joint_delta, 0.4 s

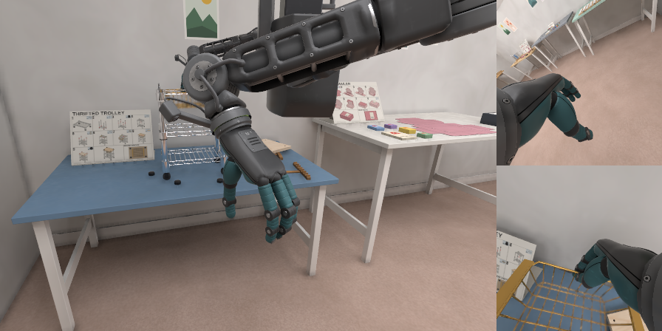R joints 9 111 -22 100 69 -61 102, 479 -664 379, 26 6 -96, 18 -98 -1, 0, tips 14 48 121, 22 52 125, 6 52 125, -13 48 122. L joints 63 124 -80 137 71 -102 149, 172 573 305, 1 1 -100, 69 -73 0, 73, tips 15 -3 125, 21 -91 125, 4 -91 125, -13 -91 122. Torso joints 285. Base. Camera 198 942 529, -5 -94 -34, -100 5 2

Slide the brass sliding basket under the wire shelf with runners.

R504511500542493463564501t506530481i497478488m499489494r501496498 L500500500500500500500499t500500500i500500500m500500500r500499500 B500500500
